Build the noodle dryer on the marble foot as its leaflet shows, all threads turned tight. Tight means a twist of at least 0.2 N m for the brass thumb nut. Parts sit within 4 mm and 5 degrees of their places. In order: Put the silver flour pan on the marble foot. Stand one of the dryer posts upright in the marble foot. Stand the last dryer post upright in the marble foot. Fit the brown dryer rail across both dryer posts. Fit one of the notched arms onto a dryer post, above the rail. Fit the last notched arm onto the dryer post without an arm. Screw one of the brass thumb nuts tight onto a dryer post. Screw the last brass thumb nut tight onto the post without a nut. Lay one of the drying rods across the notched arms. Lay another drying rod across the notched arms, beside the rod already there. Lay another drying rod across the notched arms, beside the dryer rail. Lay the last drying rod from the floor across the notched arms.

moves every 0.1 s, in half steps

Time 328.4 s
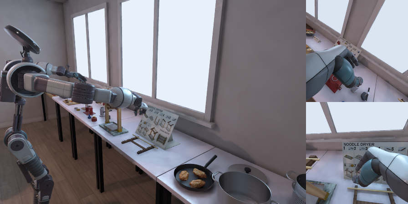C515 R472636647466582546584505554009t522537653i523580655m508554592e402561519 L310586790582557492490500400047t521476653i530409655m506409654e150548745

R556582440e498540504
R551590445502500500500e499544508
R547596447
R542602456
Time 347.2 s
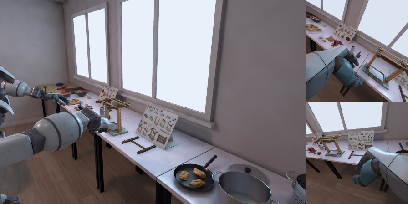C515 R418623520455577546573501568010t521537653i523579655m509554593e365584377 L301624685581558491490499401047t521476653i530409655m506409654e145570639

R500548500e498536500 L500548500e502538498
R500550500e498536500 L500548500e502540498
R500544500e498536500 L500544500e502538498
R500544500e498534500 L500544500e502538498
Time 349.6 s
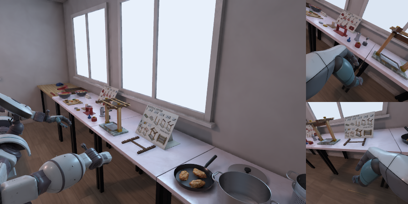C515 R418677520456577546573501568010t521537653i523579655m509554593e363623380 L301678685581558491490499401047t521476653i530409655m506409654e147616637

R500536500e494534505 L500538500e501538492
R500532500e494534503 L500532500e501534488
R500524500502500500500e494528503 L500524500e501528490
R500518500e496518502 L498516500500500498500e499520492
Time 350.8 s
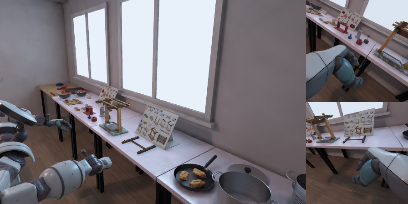C515 R418684520456576547573500568010t521537653i523579655m509554593e361630381 L301686685582557491490500401047t521476653i530409655m506409654e147625634

Rt500480503i498523503
Rt500462501i498540500
Rt500459499i499541497
Rt501470497i500528495
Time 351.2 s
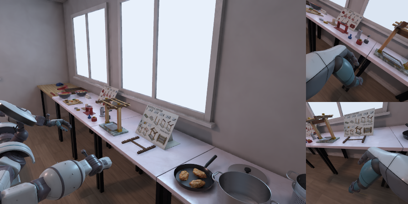C515 R418684520456576547573500568070t521498655i521622655m509554593e361630381 L301686685582557491490500401047t521476653i530409655m506409654e147625634

Rt500482497
hold
Rt500497499
hold
R500504500t500505502i500499501
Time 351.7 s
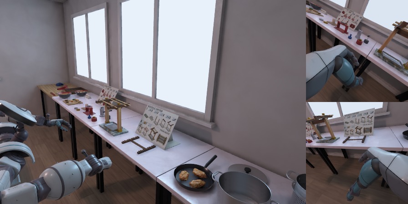C515 R418684520456576547573500568085t522487652i521629653m509554593e361630381 L301686685582557491490500401047t521476653i530409655m506409654e147625634

R500514504498500498500t500508501i500496501
R499530510t500511501i500492502
R498556520496500496500t500511500i500491501
R497580528493500493500t500511500i500492500
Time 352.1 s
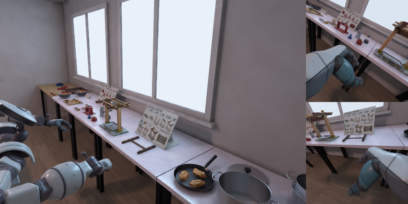C515 R418690522457578546573500568067t522498653i522617656m509554593e364631382 L301686685582557491490500401047t521476653i530409655m506409654e147625634

R498604538491500491500t500511500i500495498
R498618542489500489500t500511500i500497498
R495626545489500489500t500510496i500496499
R495626545489500489500t501511489i500494500
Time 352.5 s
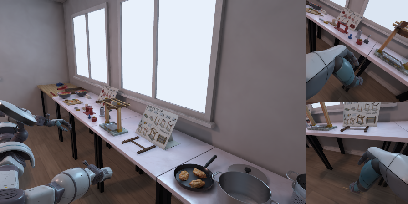C515 R417714530462584540573500569051t522512653i522612655m509554593e376636388 L301686685582557491490500401047t521476653i530409655m506409654e147625634

R495626545489500489500t502510484i500490496
R497628545489500487500t502508484i500489490
R499626544489502487500t502506490i502490486
R499626544489502487500t501507495i503491484
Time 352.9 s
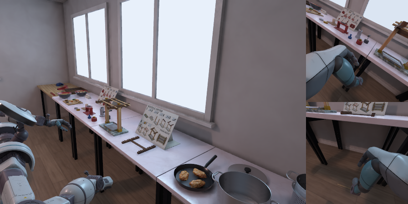C515 R416736538467588534572500569033t524523636i522599648m509554593e388657396 L301686685582557491490500401047t521476653i530409655m506409654e147625634

R499626544487502487500t500509498i503491489
R497628545487500487500t500511499i502491495e529624549
R497628545489500487500t500506500i501490499
R499626546489500487500i500495500
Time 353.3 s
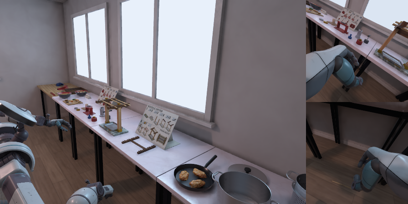C515 R416766548475593526572500569015t524534633i525586635m509554593e394682405 L301686685582557491490500401047t521476653i530409655m506409654e147625634

R497628545489502489500t500499500i501495500
R497628545487502489500i501496500
R497630545487500487500t500501500e495612565
R497628545489500487500t500503500i500498500e489606567
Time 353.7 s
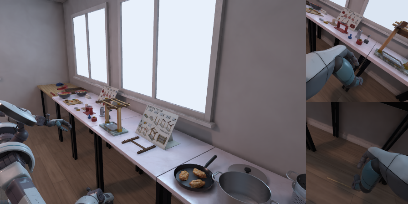C515 R415792557482597518572501569013t524534633i526580635m509554593e394707418 L301686685582557491490500401047t521476653i530409655m506409654e147625634

R497628545489500487500t500502499i500498499m500500499e483604568
R497628545489502487500t500500499i499500500m500501500e477602571
R497630545489502487500e474598575
R499628544489500487500t500503499i500497499m500500498
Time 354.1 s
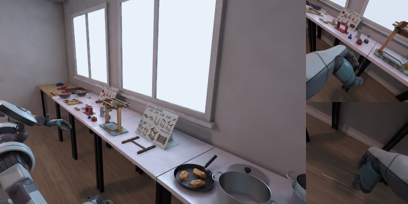C515 R414818566490599511573500569011t524535633i526579635m509555593e391727432 L301686685582557491490500401047t521476653i530409655m506409654e147625634

R497628545489500487500t500500501i500501500m500499500
R496628543489500487500t500501500i500499500e462582582
R496626539489502489500t500500501i500502501m500500501e462572580
R499620532491502491500e464564576
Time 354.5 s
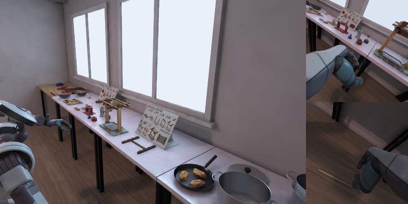C515 R414843574497600503572500569009t524536633i526579635m509554593e384743448 L301686685582557492490500401047t521476653i530409655m506409654e147625634

R498614520493500493500
R501606512
R502600504 L500498500
R504596500e467534548
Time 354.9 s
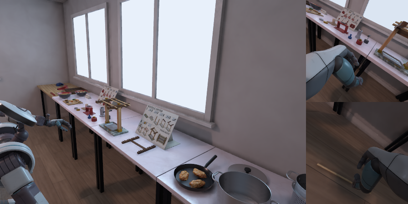C515 R413866577499600500572501569010t524537633i526580635m509554593e376753460 L301686685582557491490500401047t521476653i530409655m506409654e147625634

R504586498e470528545
R504572500e474526541
R502552500e479520530
R502532498e486514520
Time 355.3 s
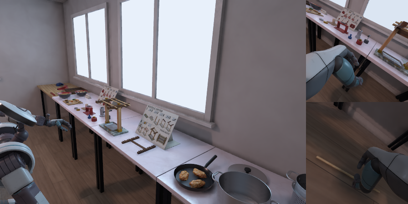C515 R413881577500600500572500569010t524537633i526580635m509554593e371758469 L301686685582557491490499401047t521476653i530409655m506409654e147625634

R502514498e493506509
hold
hold
R500500502
hold
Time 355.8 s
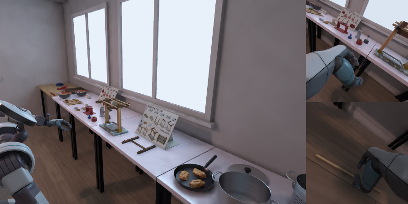C515 R414883577500600500572500569010t524537633i526580635m509554593e370759470 L301686685582557491490500401047t521476653i530409655m506409654e147625634

hold
hold
R502508500
R502518500
R502532502
